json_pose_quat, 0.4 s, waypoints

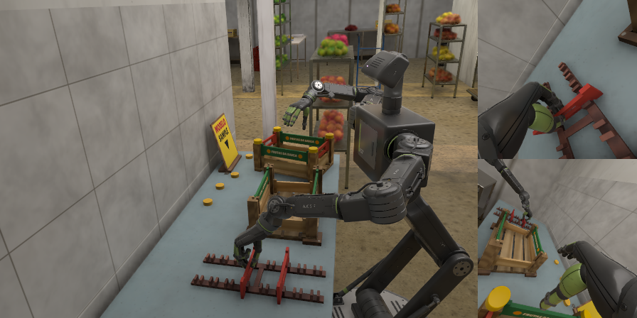R 280 -364 276, 30 28 -91, 67 62 41, 96, tips 15 -12 123, 21 106 124, 4 106 125, -13 107 122, -28 104 102. L 580 296 57, 7 22 -97, -94 33 1, 5, tips 15 -35 124, 24 -55 126, 6 -55 125, -10 -40 65, -21 -39 59. Base. Camera 618 1231 804, -3 -92 -39, -100 7 -7
{"right": {"position": [0.280, -0.364, 0.276], "rotation": [0.082, 0.391, 0.896, 0.192], "gripper": 0.096, "thumb": [0.015, -0.012, 0.123], "index": [0.021, 0.106, 0.124], "middle": [0.004, 0.106, 0.125], "ring": [-0.013, 0.107, 0.122], "little": [-0.028, 0.104, 0.102]}, "left": {"position": [0.580, 0.296, 0.057], "rotation": [0.092, -0.574, 0.810, 0.070], "gripper": 0.005, "thumb": [0.015, -0.035, 0.124], "index": [0.024, -0.055, 0.126], "middle": [0.006, -0.055, 0.125], "ring": [-0.010, -0.040, 0.065], "little": [-0.021, -0.039, 0.059]}, "base": [0.000, 0.000, 0.000]}

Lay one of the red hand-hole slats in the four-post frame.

{"right": {"position": [0.280, -0.364, 0.277]}, "left": {"position": [0.579, 0.296, 0.094], "gripper": 0.000, "thumb": [0.017, -0.052, 0.118], "index": [0.022, -0.047, 0.122], "middle": [0.005, -0.048, 0.122], "ring": [-0.010, -0.040, 0.061], "little": [-0.020, -0.040, 0.056]}}
